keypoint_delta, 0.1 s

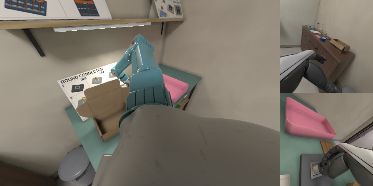R -52 482 598, 0 100 0, 99 0 -16, 18, tips 15 31 124, 24 64 125, 6 64 125. L -350 418 -253, -31 52 79, 90 -11 43, 96, tips 15 12 123, 21 -106 124, 4 -106 125. Base. Head -86 39. Camera 564, 0 63 77, 100 0 0

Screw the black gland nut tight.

R501500500514501500483501499t503525490i498487495m499488495 L500500500 B500500500
